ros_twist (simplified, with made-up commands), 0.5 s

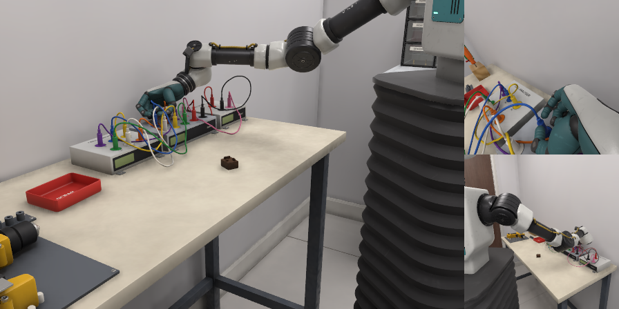R 598 -458 69, 29 75 -59, 94 -34 2, 5, tips 17 33 107, 18 62 108, 6 44 70, -10 40 63, -22 39 59. Base. Camera 758 763 390, -28 -90 -33, -95 30 -1

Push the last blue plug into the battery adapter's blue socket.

twist: {linear: {x: 0.004, y: 0.005, z: 0.022}, angular: {x: 0.00, y: 0.00, z: 0.00}}
gripper: {position: 0.004}
thumb: {thumb_x: 0.000, thumb_y: 0.001, thumb_z: 0.000}
index: {index_x: 0.000, index_y: -0.002, index_z: 0.001}
middle: {middle_x: 0.000, middle_y: 0.001, middle_z: 0.008}
ring: {ring_x: 0.000, ring_y: 0.002, ring_z: 0.004}
little: {little_x: 0.000, little_y: 0.000, little_z: 0.000}
cmd_vel: {linear: {x: 0.000, y: 0.000}, angular: {z: 0.000}}
